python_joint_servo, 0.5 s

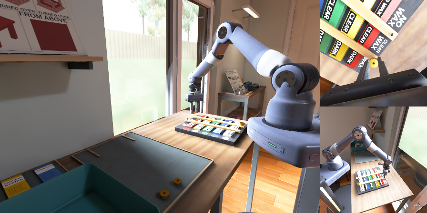R joints 66 62 66 0 52 -166, 284 -506 76, 0 0 -100, 98 18 0, 25. Torso joints 577. Base. Camera 589 591 395, -7 -97 -24, -100 7 -1
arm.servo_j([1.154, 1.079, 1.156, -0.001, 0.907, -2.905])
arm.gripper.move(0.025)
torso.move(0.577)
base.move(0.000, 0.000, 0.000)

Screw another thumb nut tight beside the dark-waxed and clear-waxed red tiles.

arm.servo_j([1.153, 1.087, 1.159, -0.001, 0.895, -2.903])
arm.gripper.move(0.015)
